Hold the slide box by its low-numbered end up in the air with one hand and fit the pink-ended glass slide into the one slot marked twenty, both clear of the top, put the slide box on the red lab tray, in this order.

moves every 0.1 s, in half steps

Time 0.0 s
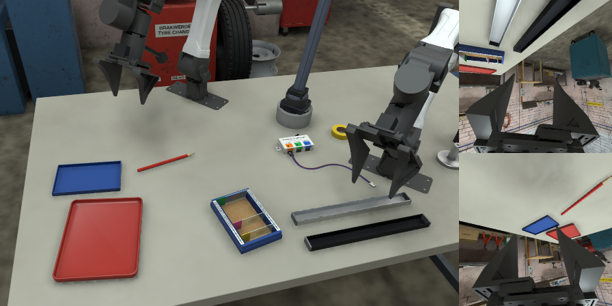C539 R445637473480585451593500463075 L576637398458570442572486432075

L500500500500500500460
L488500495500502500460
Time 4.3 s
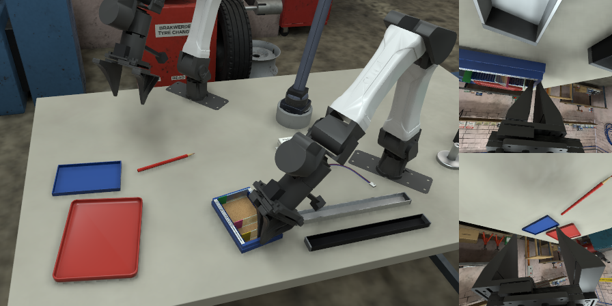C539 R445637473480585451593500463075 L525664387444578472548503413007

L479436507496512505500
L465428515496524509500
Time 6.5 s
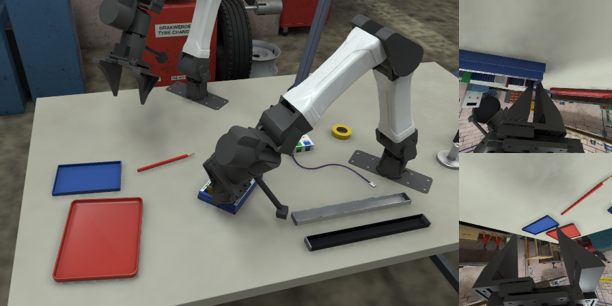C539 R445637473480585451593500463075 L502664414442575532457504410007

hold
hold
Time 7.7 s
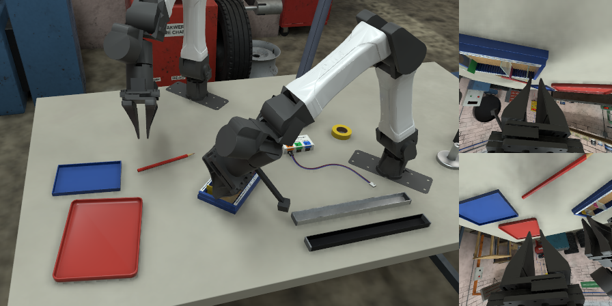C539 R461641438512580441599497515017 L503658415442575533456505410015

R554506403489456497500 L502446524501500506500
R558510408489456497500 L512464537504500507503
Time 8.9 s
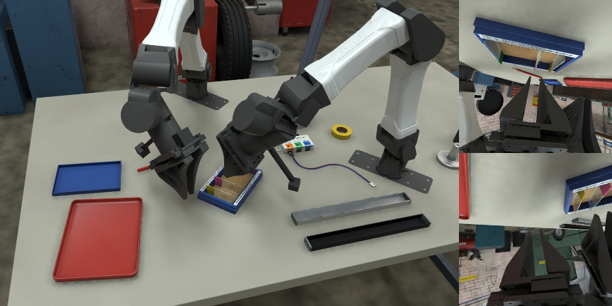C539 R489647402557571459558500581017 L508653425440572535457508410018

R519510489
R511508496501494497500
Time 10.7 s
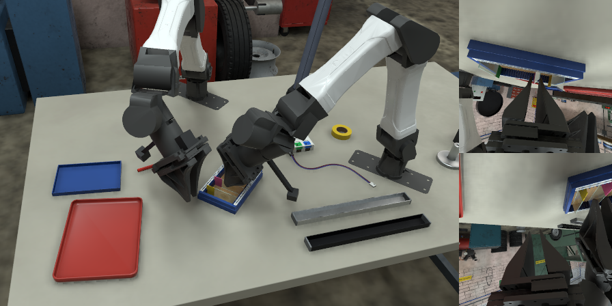C539 R490647401559571460556500583017 L509660426440572536457509410014

hold
hold
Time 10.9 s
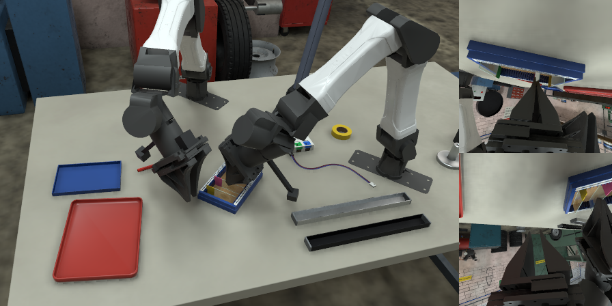C539 R490647401559571460556500583017 L509661426440572536457509410000

hold
L501510506
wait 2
L498492505501502502500
L495474503
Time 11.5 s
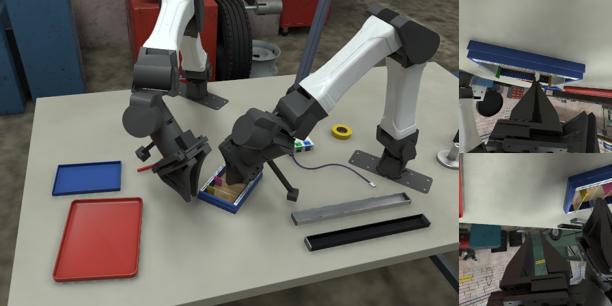C539 R490647401559571460556500583017 L509661426440572536457509410000

L496464505499502503500
L491454505
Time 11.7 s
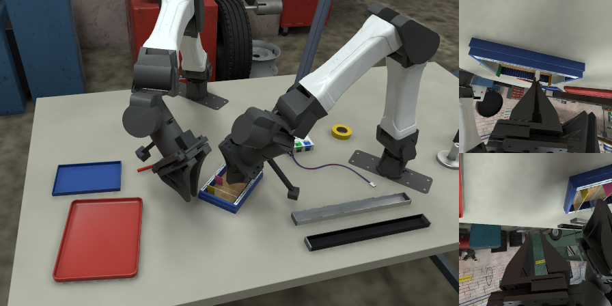C539 R490647401559571460556500583017 L509660426441572536457510410000

L490448503
R507506501 L490442503499502507500
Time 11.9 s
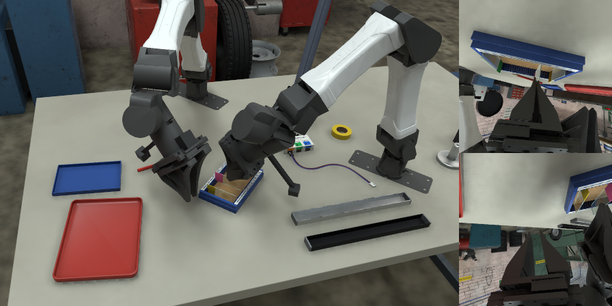C539 R490647401559571460556500583017 L509657426441572536457510410000

R517502509499494498500 L499432510498508508500
R530498520496492497500 L508420523499516510500
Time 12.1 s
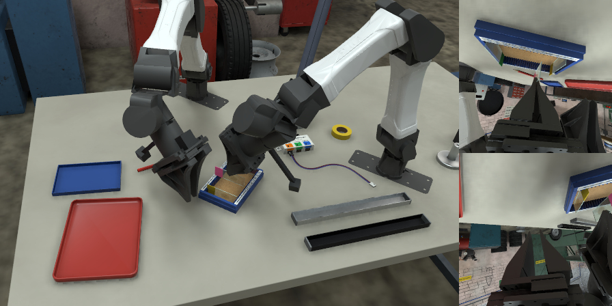C539 R490647401559571461556500583017 L509652426441572537456509411000

R547504543498488497500 L522408536502524512500
R561504555498484497500 L536398548508532514500
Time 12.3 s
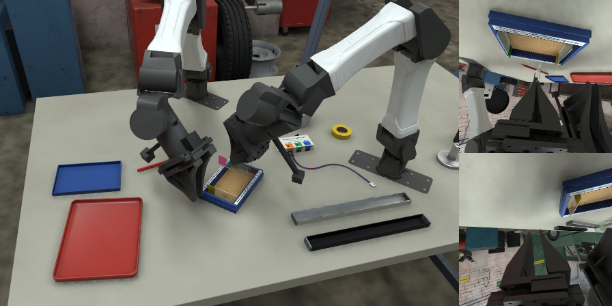C539 R493649403560570462554499584017 L511647428441571539451508413000

R560504554495484496500 L545396560511536515500
R549508542495486496500 L544400562509534516500
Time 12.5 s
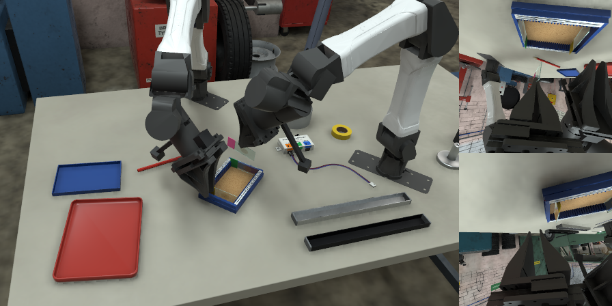C539 R500651410563570467549497587017 L516637434445566550439509421000

R529518527498492497500 L536418548508526514500
R515526514501496497500 L524438535504520511500
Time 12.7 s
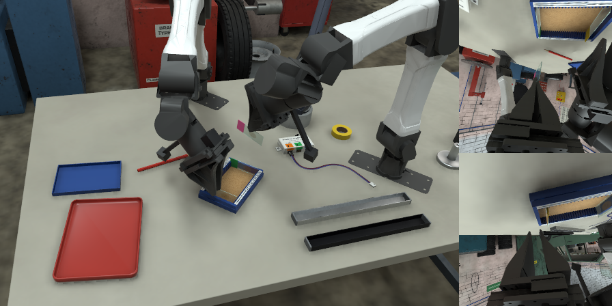C539 R502653413564570468547496588017 L519631438447564556433509426000

R508518507 L510462522
L502476512
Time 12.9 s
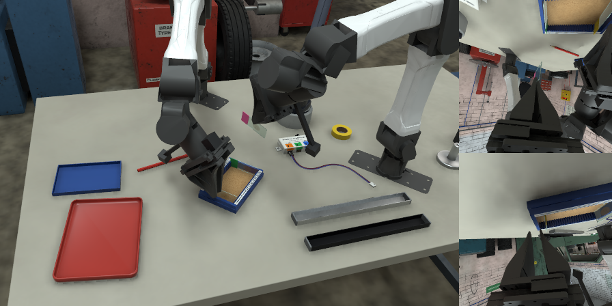C539 R503656414564570469547496588017 L522627441449562559429509430000

hold
hold
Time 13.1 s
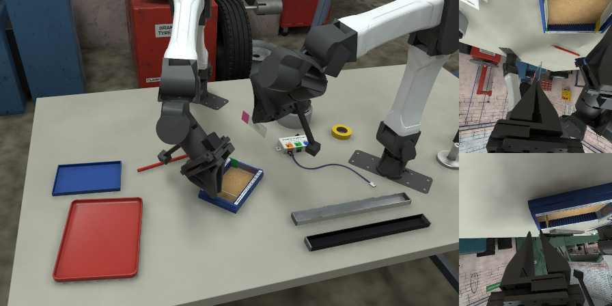C539 R503656414564570469547496588017 L522627441449562559429509430000

R507504505
hold
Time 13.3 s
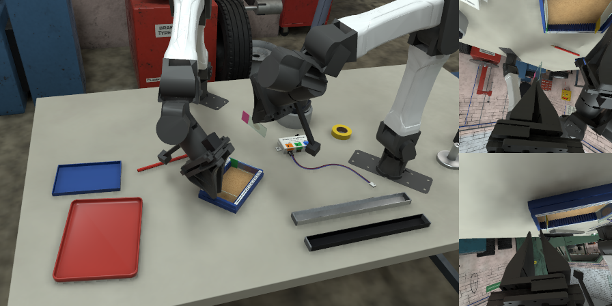C539 R503656414564570469547496588017 L522627441449562559429509430000

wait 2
R509498504
R510496506500500496500
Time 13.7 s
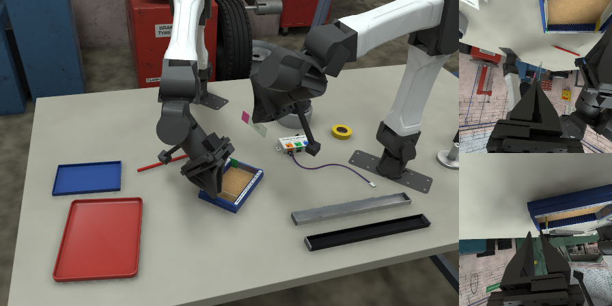C539 R503656414564570469547496588017 L522627441449562559429509430000

R512500505
R513508507
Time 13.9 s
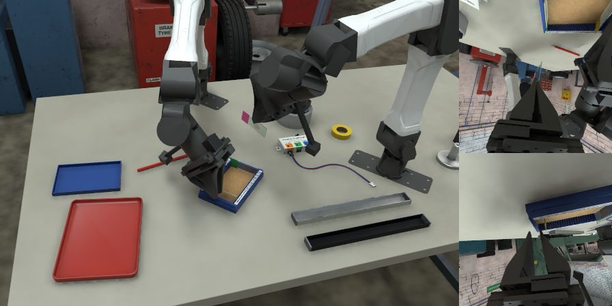C539 R503657415565570469547495588017 L522627441449562559429509430000

R510522506501500497500
R506536506503500498500
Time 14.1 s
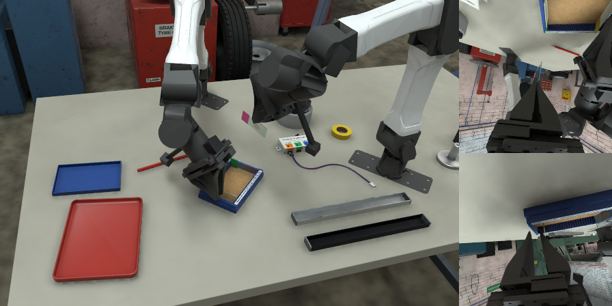C539 R504659415565570469547495588017 L522627441449562559429509430000

R505532502
R506530503
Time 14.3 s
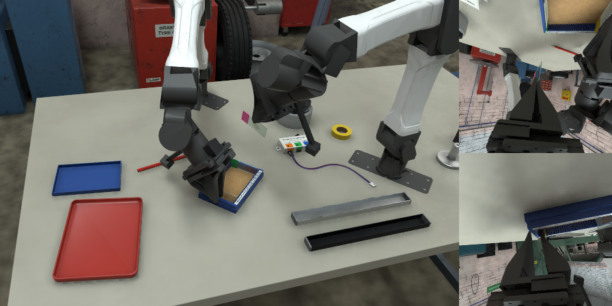C539 R504661415565570469547495588017 L522627441449562559429509430000

hold
hold
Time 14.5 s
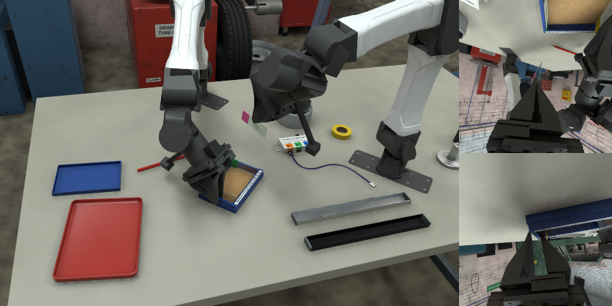C539 R504661415565569469547496588017 L522627441449562559429509430000

hold
R504520507505500497483
